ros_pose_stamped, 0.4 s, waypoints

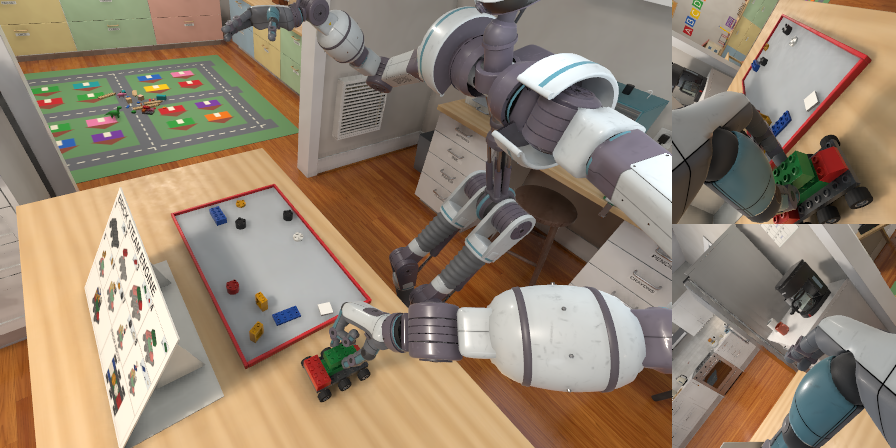R 629 -411 457, 53 81 -25, 82 -57 -9, 119, tips 21 -14 152, 30 130 154, 6 130 155. L 572 412 86, 37 6 -93, -26 97 -4, 12, tips 21 -36 153, 23 -82 154, 9 -55 79. Base. Camera 765 741 783, -29 -68 -67, -95 30 10
right_pose: {position: {x: 0.6287, y: -0.4113, z: 0.4567}, orientation: {x: -0.711, y: -0.344, z: -0.527, w: 0.315}}
right_gripper: {position: 0.1190}
right_thumb: {thumb_x: 0.0213, thumb_y: -0.0136, thumb_z: 0.1519}
right_index: {index_x: 0.0299, index_y: 0.1296, index_z: 0.1536}
right_middle: {middle_x: 0.0058, middle_y: 0.1303, middle_z: 0.1545}
left_pose: {position: {x: 0.5725, y: 0.4121, z: 0.0856}, orientation: {x: -0.131, y: 0.973, z: 0.005, w: 0.193}}
left_gripper: {position: 0.0121}
left_thumb: {thumb_x: 0.0212, thumb_y: -0.0362, thumb_z: 0.1530}
left_index: {index_x: 0.0229, index_y: -0.0824, index_z: 0.1543}
left_middle: {middle_x: 0.0088, middle_y: -0.0550, middle_z: 0.0788}
base: {forward: 0.0000, left: 0.0000, turn_left: 0.000}

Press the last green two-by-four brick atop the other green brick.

right_pose: {position: {x: 0.6285, y: -0.4112, z: 0.4568}, orientation: {x: -0.711, y: -0.344, z: -0.527, w: 0.315}}
right_thumb: {thumb_x: 0.0212, thumb_y: -0.0135, thumb_z: 0.1519}
left_pose: {position: {x: 0.5752, y: 0.4148, z: 0.0824}, orientation: {x: -0.134, y: 0.973, z: 0.008, w: 0.189}}
left_gripper: {position: 0.0000}
left_thumb: {thumb_x: 0.0230, thumb_y: -0.0520, thumb_z: 0.1489}
left_index: {index_x: 0.0247, index_y: -0.0677, index_z: 0.1506}
left_middle: {middle_x: 0.0088, middle_y: -0.0550, middle_z: 0.0787}
base: {forward: -0.0002, left: 0.0000, turn_left: 0.000}
